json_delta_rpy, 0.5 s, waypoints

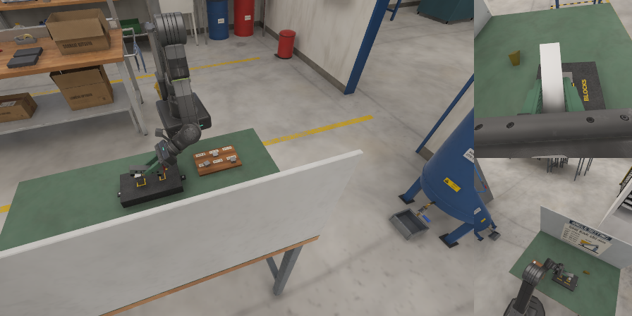R 534 -264 124, 3 -87 -48, -100 0 -5, 28. Base. Camera 1233 -199 816, -63 29 -72, 42 91 -1

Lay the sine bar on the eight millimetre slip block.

{"arm": {"position": {"x": -17.2, "y": 11.7, "z": -13.2}, "rotation": {"roll": -3.8, "pitch": 3.2, "yaw": -5.8}, "grip": 0.00}, "base": {"forward": 0.0, "left": 0.1, "turn_left": 0.0}}
